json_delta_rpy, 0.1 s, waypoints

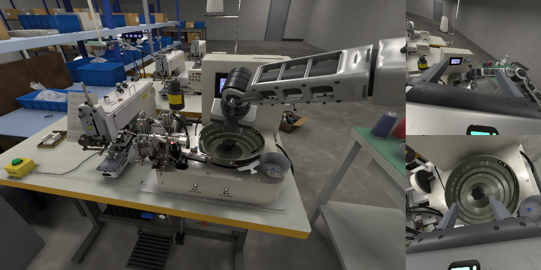R 606 8 969, 57 5 -82, -6 -99 -11, 70. L 331 208 1326, 81 -58 -7, -57 -81 10, 110. Camera 128 14 1262, 82 13 -56, 16 -99 0

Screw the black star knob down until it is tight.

{"right": {"position": {"x": -23.9, "y": -9.0, "z": 50.0}, "rotation": {"roll": 2.8, "pitch": -7.7, "yaw": 11.5}}, "left": {"position": {"x": 0.0, "y": -0.3, "z": 0.1}, "rotation": {"roll": 0.0, "pitch": 0.0, "yaw": 0.1}}}
